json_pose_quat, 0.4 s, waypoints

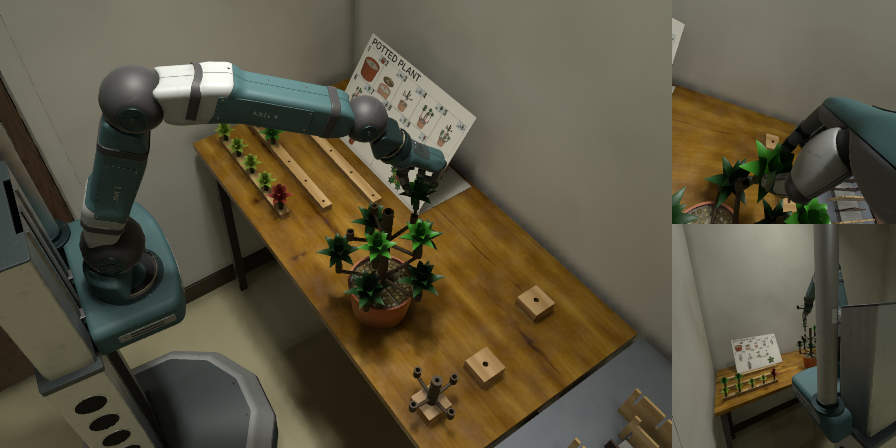R 618 -170 1110, 3 5 -100, 92 -39 1, 12, tips 15 27 124, 15 63 125, 7 45 61. Base. Camera 104 -806 1976, 29 56 -77, 88 -47 0
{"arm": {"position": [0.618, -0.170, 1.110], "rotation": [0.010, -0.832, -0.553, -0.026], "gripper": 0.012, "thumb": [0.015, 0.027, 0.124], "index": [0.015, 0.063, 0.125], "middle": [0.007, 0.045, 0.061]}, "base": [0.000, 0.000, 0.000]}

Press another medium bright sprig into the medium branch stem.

{"arm": {"position": [0.618, -0.170, 1.098], "rotation": [0.006, -0.835, -0.550, -0.033], "gripper": 0.000, "thumb": [0.016, 0.047, 0.118], "index": [0.018, 0.044, 0.118], "middle": [0.007, 0.045, 0.062]}}
